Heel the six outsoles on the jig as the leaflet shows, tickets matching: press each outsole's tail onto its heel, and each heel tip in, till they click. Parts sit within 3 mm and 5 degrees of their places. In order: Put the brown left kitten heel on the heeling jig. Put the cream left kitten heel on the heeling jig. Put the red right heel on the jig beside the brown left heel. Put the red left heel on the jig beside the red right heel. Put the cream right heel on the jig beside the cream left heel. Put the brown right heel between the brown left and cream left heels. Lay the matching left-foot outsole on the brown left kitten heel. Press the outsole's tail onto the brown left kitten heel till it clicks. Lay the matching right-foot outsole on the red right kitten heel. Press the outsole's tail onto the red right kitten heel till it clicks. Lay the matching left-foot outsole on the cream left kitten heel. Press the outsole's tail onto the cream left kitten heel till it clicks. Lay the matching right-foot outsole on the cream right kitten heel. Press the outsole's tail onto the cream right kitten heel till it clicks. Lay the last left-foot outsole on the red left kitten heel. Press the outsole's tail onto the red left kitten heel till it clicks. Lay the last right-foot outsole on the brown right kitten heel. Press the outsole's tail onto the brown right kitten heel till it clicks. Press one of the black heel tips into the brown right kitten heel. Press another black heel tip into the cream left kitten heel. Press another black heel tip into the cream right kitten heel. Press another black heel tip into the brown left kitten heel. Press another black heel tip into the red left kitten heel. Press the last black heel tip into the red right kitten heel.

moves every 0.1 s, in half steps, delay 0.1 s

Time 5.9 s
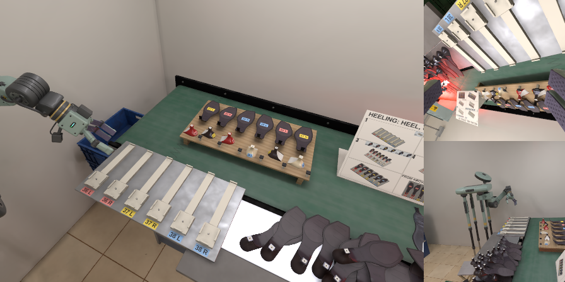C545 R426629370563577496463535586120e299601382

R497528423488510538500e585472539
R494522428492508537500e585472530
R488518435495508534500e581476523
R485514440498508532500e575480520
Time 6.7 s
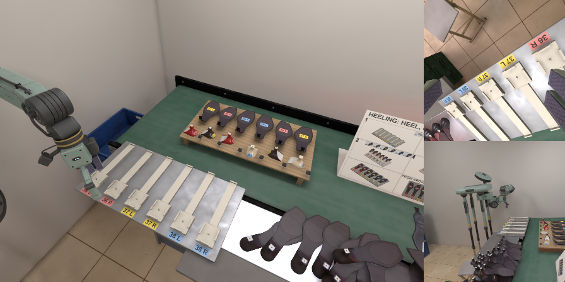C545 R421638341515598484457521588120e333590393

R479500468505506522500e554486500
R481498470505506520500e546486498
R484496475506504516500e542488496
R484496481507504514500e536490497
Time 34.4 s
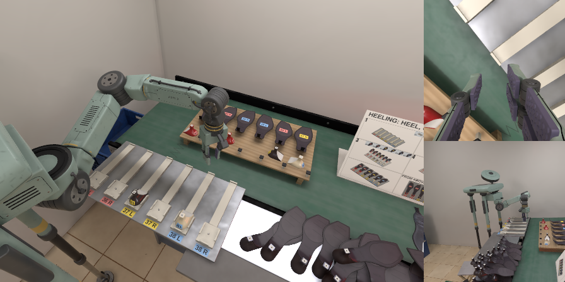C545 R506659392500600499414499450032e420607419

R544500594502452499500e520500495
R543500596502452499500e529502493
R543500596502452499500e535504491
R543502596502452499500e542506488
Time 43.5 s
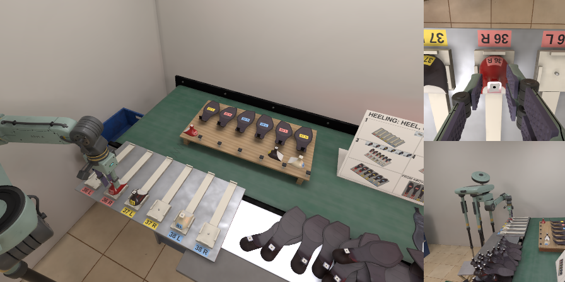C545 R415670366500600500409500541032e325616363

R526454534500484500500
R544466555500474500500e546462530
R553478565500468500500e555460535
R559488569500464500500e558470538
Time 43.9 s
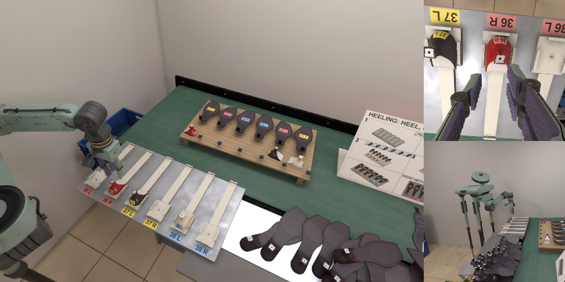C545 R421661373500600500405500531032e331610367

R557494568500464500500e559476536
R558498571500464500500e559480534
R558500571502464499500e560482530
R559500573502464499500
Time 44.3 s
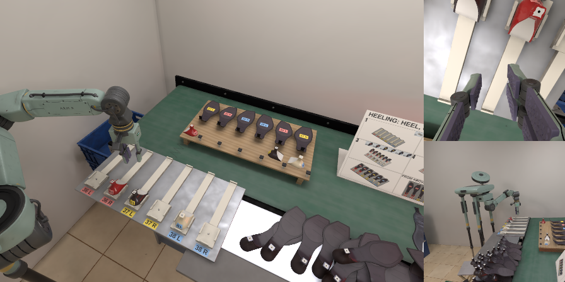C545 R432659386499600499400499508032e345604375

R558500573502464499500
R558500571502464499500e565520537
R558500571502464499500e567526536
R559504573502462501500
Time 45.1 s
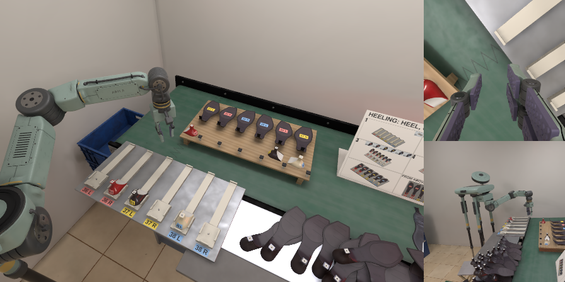C545 R459659420500600499413499451032e376607388

R560502571502462499500
R558504571502464501500
R558504573502464501500
R553504567504466499500
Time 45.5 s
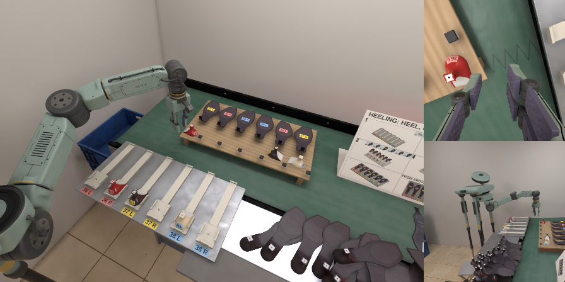C545 R472659435500600499429499429032e395609389

R542506552504474499500
R530508537502482501500
R514506518
hold
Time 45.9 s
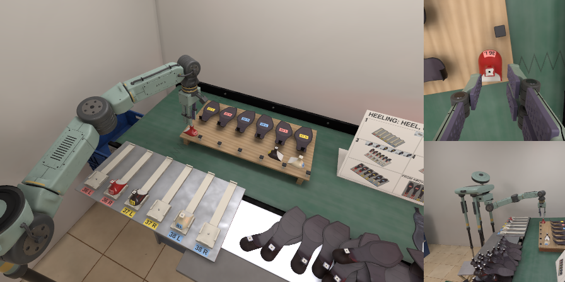C545 R481659446500600499444499417032e416613387

hold
hold
R500524500502498499500
R499546502502496499500e479512509
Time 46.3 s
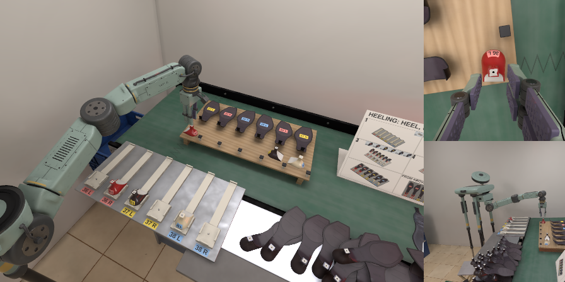C545 R482660447500600500446499416032e416613387

R499550502
R500536500
R500524500
R502516501500500500475
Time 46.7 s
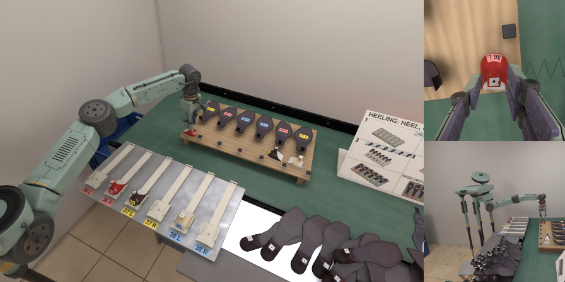C545 R482669447500600501447501415032e413616389

R500508500
R500504500
hold
hold
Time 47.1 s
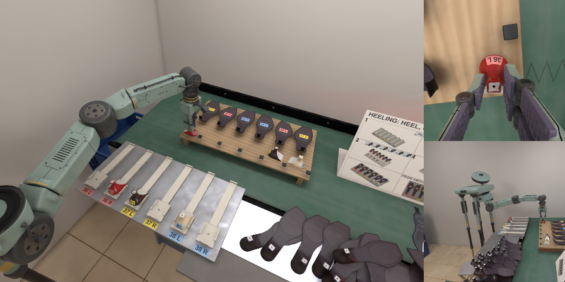C545 R482672448500600501447501415020e413617389

hold
hold
hold
R500474500
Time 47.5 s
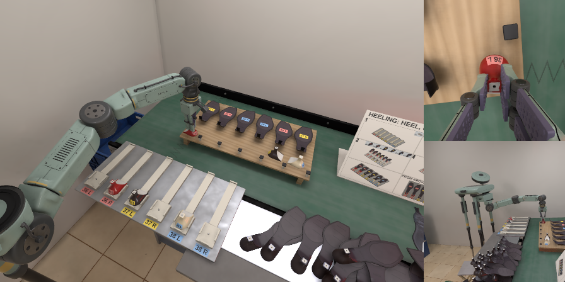C545 R482672448500600501447501415015e413618389

R499444498
R493428494500504500500
R483432485500508500500
R460452469500518500500e437460504
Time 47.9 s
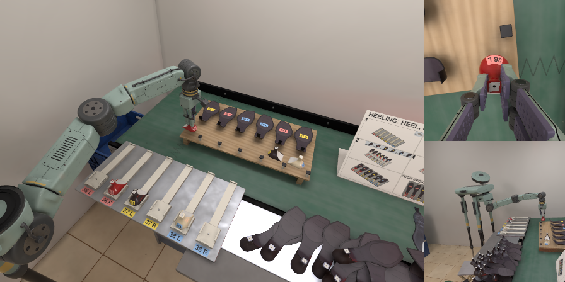C545 R481661447500600501446501416015e413613388

R440474453498528501500e400466505
R428488444498534501500e389474504
R427494440498536499500
R427498440496534499500
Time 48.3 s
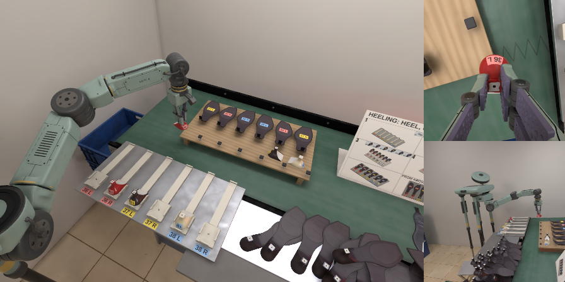C545 R469654438500600502431501428015e394606389

R428498442496534501500
R426500442498534501500e411494483
R426500442498534501500e413494477
R428500442498534501500e417502476
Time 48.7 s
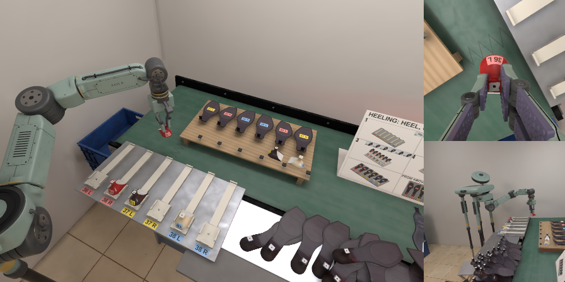C545 R453654425501600502415501448015e372604386

R427502440498536501500e418504473
R425502439498536501500e419506469
R426500442496534501500e424510466
R428502442496534501500e427510462
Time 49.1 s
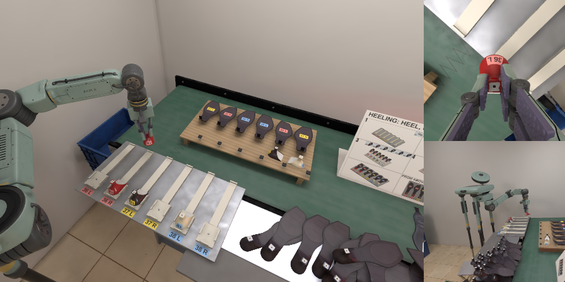C545 R439654414501600502405501469015e353604380

R428502442498534501500
R427500440498534501500
R427500440498534501500
R426504442498536499500e431526447
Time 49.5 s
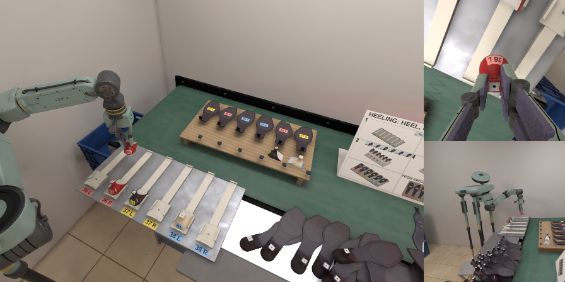C545 R421654399500600501400500497015e337607371

R426506442498536499500e433508433
R427508440498534501500e435500425
R428512442498534501500e438518428
R434528446498532501500e442518423
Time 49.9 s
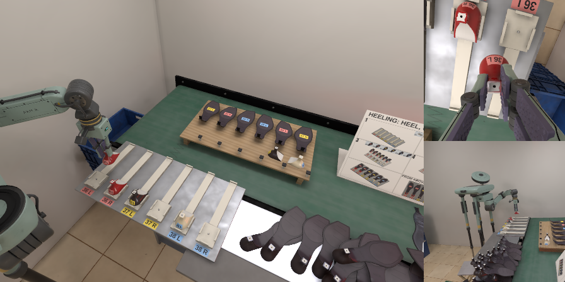C545 R407654388501600501402500520015e321610356

R442542454498528499500e450514421
R466548473498516499500e471518453
R488546489
R499530498499502502500
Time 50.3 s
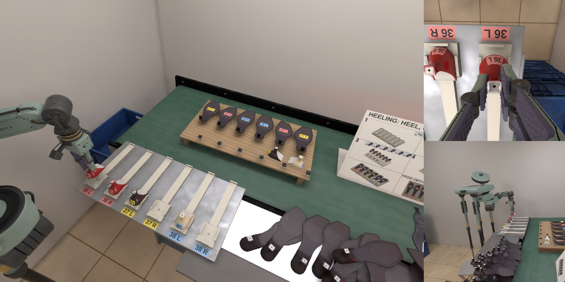C545 R393663377501600500409501542015e311615342

R500510500
hold
hold
R502506501
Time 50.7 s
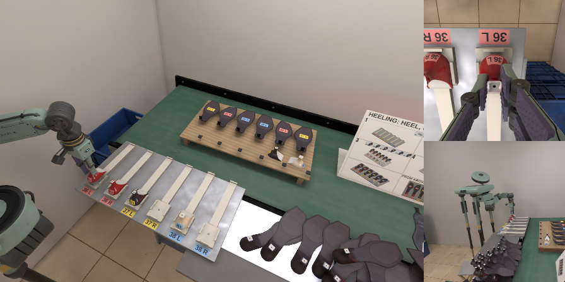C545 R393667377500600500409500542015e311617342

R502512501
R500514500
R500512500
R500512500
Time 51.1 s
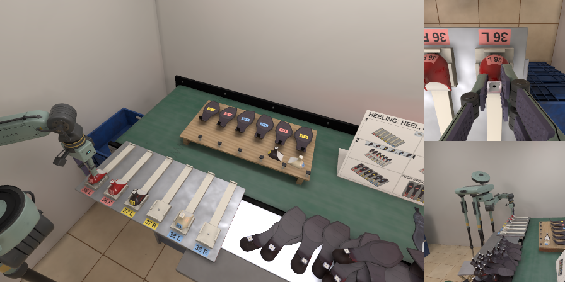C545 R393669377500600500409500542015e311618342

R500510500
R500510500
R500510500
hold
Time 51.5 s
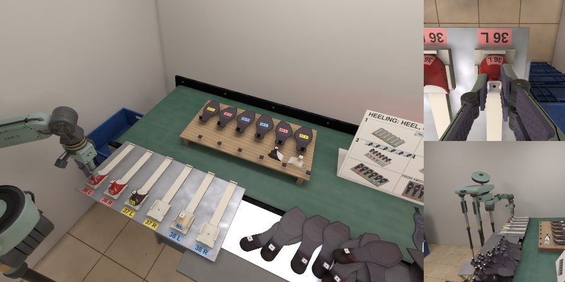C545 R393671377500600500409500542015e310619342

hold
R500500500
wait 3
R500500500500500500514
hold
hold
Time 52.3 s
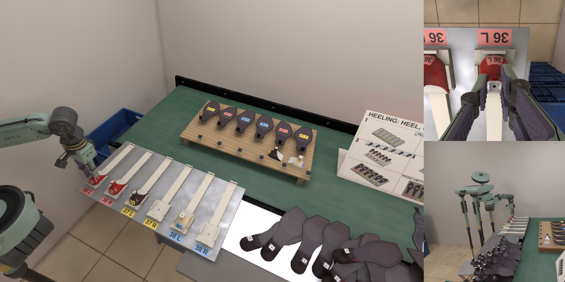C545 R393671377500600500409500542016e310619342

hold
hold
hold
R500490500500500500503
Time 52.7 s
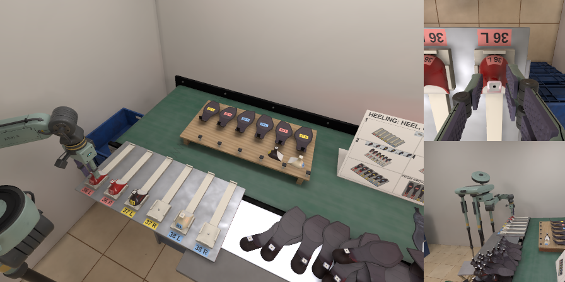C545 R393671377500600500409500542029e310619342

R500466500
R513450497500496500500
R545452495498488499500
R577464491496482501500e554440562
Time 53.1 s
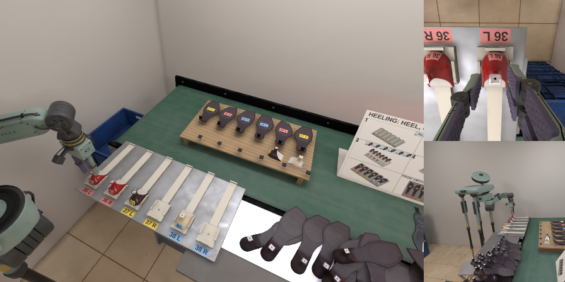C545 R395665376500600500409500541032e311616343

R598478488495478503500e571434576
R605490486495478503500e582446581
R609496487494476500500e588480589
R607498486494476498500e592496584
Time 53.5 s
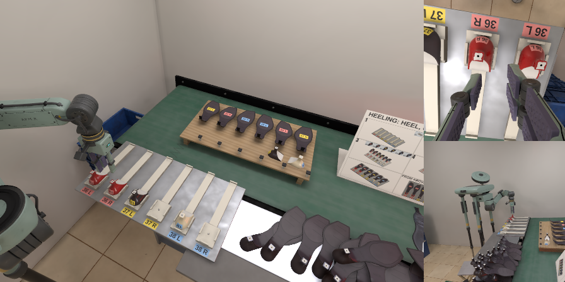C545 R411659374499600497404499529032e327603359

R607500486494476498500e597510581
R609500485494474498500e603508572
R609502485494474498500e603496556
R609500487496476499500e606510552
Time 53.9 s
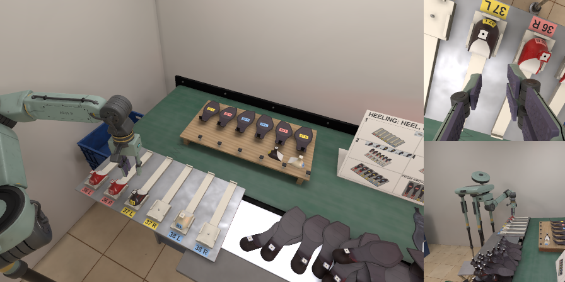C545 R438659371499600492400500508032e349603377

R611500485496476499500e603518547
R609502487495476497500e602504531
R609502487495474497500
R611500487495474497500e602518520
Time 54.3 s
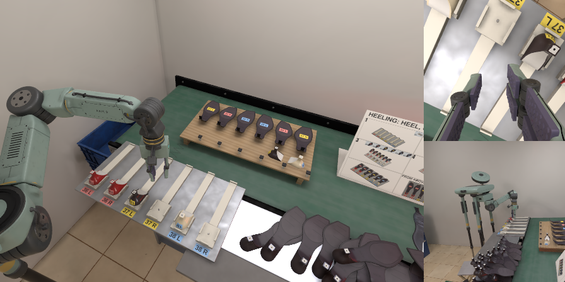C545 R462659368501599488401499489032e372604386

R608500489497476497500e599528517
R606502488497476497500e598514505
R609502487495476497500e592502495
R611502487495474497500
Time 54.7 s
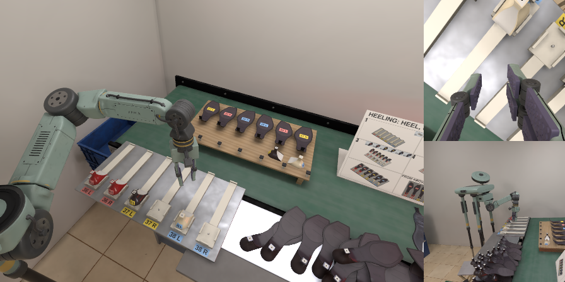C545 R486659365504599485404499471032e395607389

R608502489497474495500
R611502487497476495500
R608500489497476495500
R610502489495474495500e587504469
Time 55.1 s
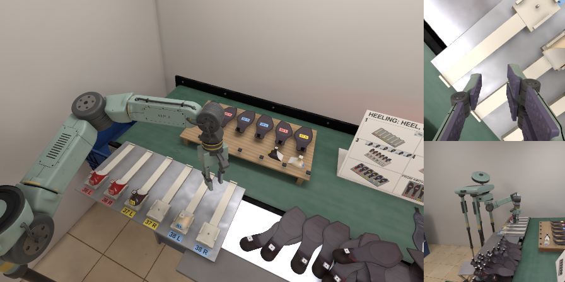C545 R510659361509598482412499453032e416608385

R610502489495474495500e586504462
R610500489497474495500e586508456
R613502488498474493500e587514450
R610504489498474493500e587514442
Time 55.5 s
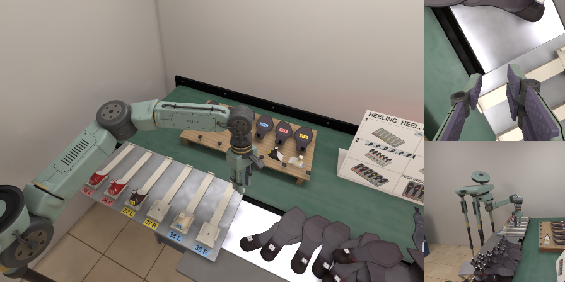C545 R534658358514597480422499437032e436609377

R610504489498474493500
R601502491500478494500
R583506492499482496500
R554508498501486496500
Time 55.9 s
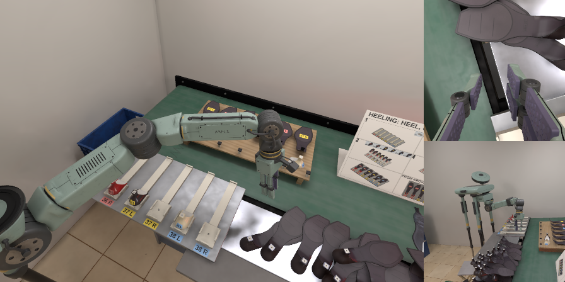C545 R558659355521596481435499424032e456613361

R526504503
hold
hold
hold
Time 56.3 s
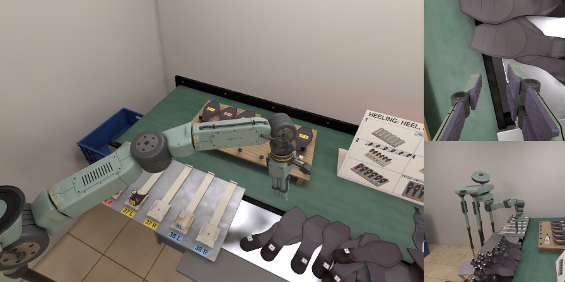C545 R565659355523596482439500420032e463615354

hold
R500500500
B505501500
B516503500
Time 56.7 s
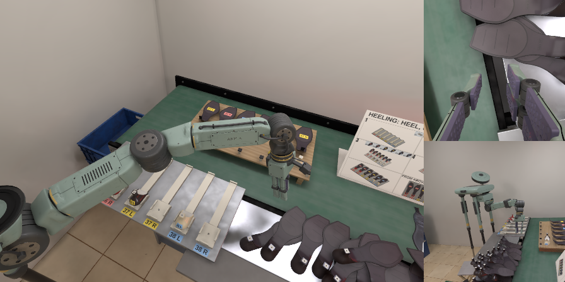C545 R565659355523596483439500420032e462615354

B529506500
B542509501
B550511501
B557513500
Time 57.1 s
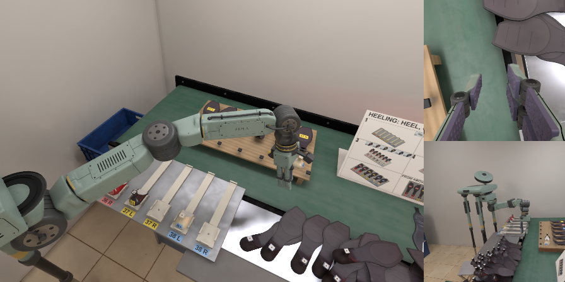C545 R572659368524596483440501420032e468615364

B560513500
B561513500
B558512501
B550511501
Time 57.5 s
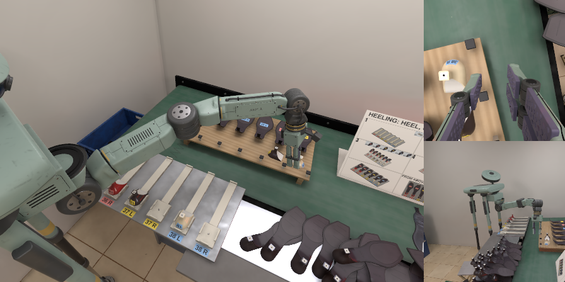C545 R584659388524596483440500420032e481615388

B541509500
B530507500
B518504500
hold
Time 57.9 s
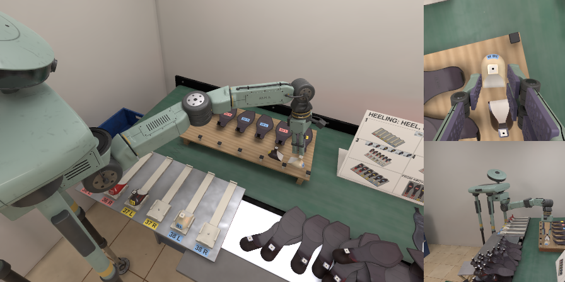C545 R594660406523596482440500420032e491615404

hold
hold
hold
hold
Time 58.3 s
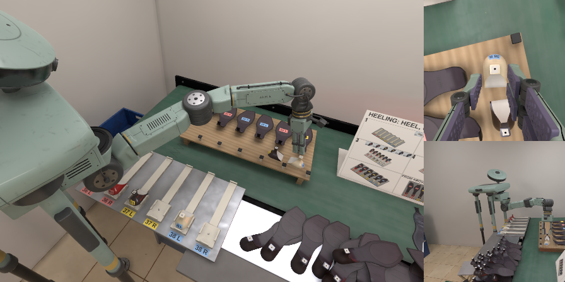C545 R594659406524596483440500420032e492615406

hold
R504522491500494500500
R510546484500490500500
R512548487498492499500
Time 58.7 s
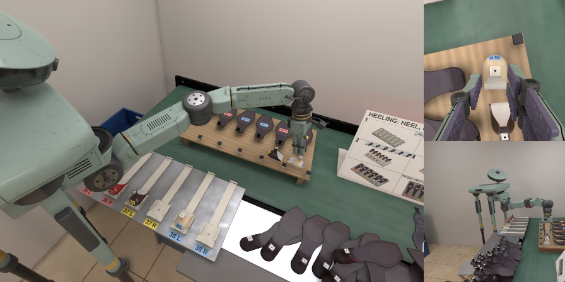C545 R595663405524596483442500419032e491616406

R510536492
R505524495500500500500
R503516497500500500475
R502508499
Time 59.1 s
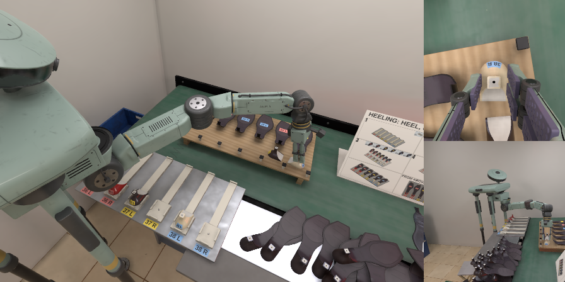C545 R597670404524596483444500417032e492620406

R502504501
hold
hold
hold
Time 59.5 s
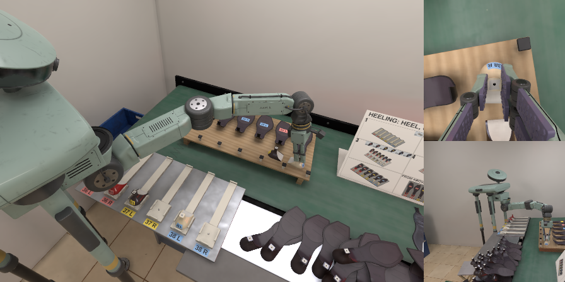C545 R597671404525595483444500417016e493621406

hold
hold
R500470500
R499438498
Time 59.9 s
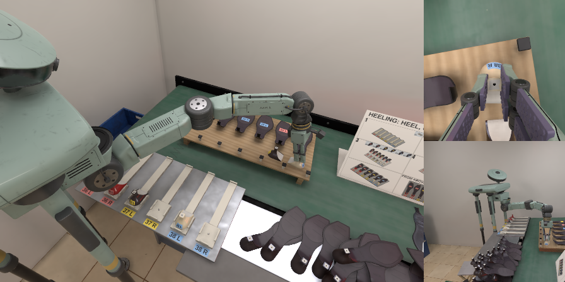C545 R597671404525595483444500417015e493621406

R488422491502504501500
R476426481502510501500e486454505
R454446461500522500500e462458534
R429468440498532501500e444472556
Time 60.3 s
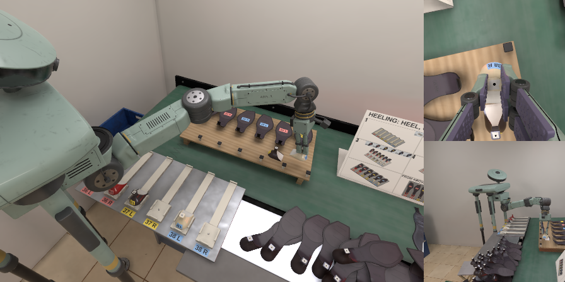C545 R595656401524596483441501419015e491613406

R416484433498536501500e439480559
R415492430499536502500
R415496428499538502500
R417498429498538501500e460496533
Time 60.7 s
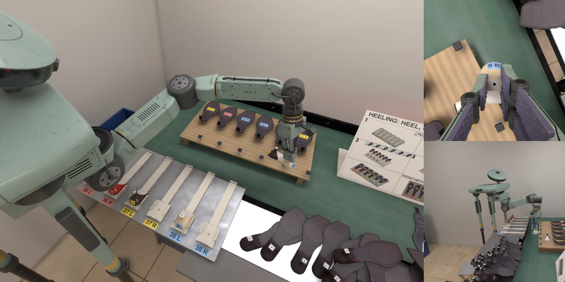C545 R578651388520596478423501436015e478608418

R415502428497538503500e464496528
R415500428499538502500e469500523
R417500429499536502500e475502518
R415500428498538501500e479502515
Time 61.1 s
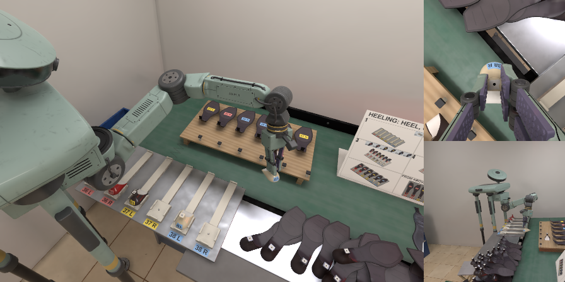C545 R557651370512596474407501463015e470607424

R417500431498538501500e485502511
R415500428499538502500e490502508
R417500429499538502500e497504503
R417500429499538502500e502504501
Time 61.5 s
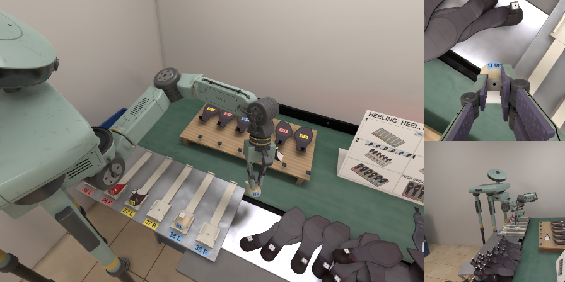C545 R539651355504596471400501491015e466606427

R417502431499536502500e504504499
R415502428498536501500e509506496
R415508428498538501500e515506491
R421516432499536502500e522506487
